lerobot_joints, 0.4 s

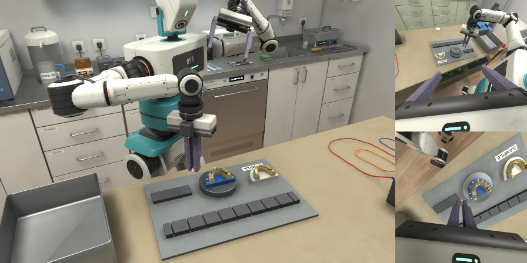R joints 115 71 -107 117 -80 92 -57, 385 -330 102, 0 0 -100, 98 21 0, 9. L joints 89 44 -29 132 -64 89 49, 280 57 347, 20 -71 -68, -79 -53 31, 128. Torso joints 356. Camera 812 -907 594, -51 72 -46, 83 56 -4
{"right_j1.pos": 114.8, "right_j2.pos": 71.4, "right_j3.pos": -106.7, "right_j4.pos": 117.4, "right_j5.pos": -79.9, "right_j6.pos": 92.4, "right_j7.pos": -57.2, "right_grip.pos": 7, "left_j1.pos": 89.5, "left_j2.pos": 44.3, "left_j3.pos": -28.9, "left_j4.pos": 132.0, "left_j5.pos": -63.8, "left_j6.pos": 88.6, "left_j7.pos": 49.5, "left_grip.pos": 100, "t1.pos": 355.8}

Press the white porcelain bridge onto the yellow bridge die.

{"right_j1.pos": 113.8, "right_j2.pos": 64.1, "right_j3.pos": -106.9, "right_j4.pos": 113.4, "right_j5.pos": -79.1, "right_j6.pos": 90.0, "right_j7.pos": -70.0, "right_grip.pos": 5, "left_j1.pos": 89.7, "left_j2.pos": 44.2, "left_j3.pos": -29.0, "left_j4.pos": 131.8, "left_j5.pos": -63.8, "left_j6.pos": 88.7, "left_j7.pos": 49.5, "left_grip.pos": 100, "t1.pos": 354.4}
